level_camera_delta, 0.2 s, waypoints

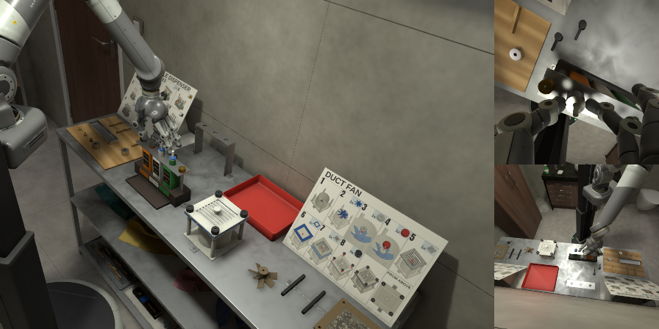R -256 797 1236, 1 100 0, 93 0 -38, 29, tips 0 -29 176, 30 95 176, 0 24 178, -30 96 176. Base. Camera 978, 7 57 82, 99 -13 0

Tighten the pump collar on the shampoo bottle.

R500501499500500500507t500496500i500507497m500505500r500507497 B500500500
